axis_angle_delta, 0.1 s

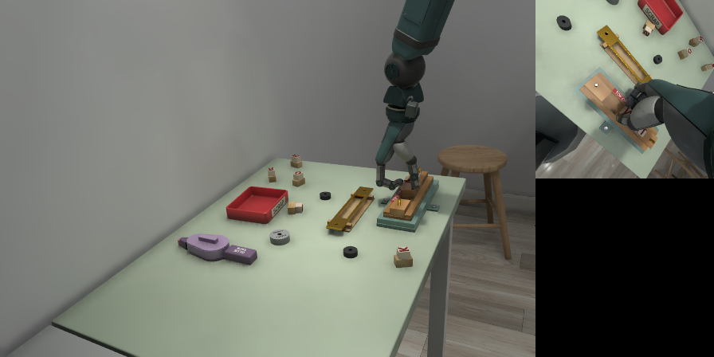R 353 -205 56, -57 5 -82, 81 -11 -57, 9, tips 17 48 122, 23 70 99, 5 75 105. Base. Camera 313 731 473, 33 -86 -39, -94 -32 -10

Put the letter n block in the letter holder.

position: 0.0 0.0 0.5; rotation: 0.86 0.26 -0.44 0.1; gripper: 0.0; thumb: 0.0 0.2 -0.3; index: 0.0 0.0 0.0; middle: 0.0 -0.2 -0.1
base: 0.0 0.0 0.0
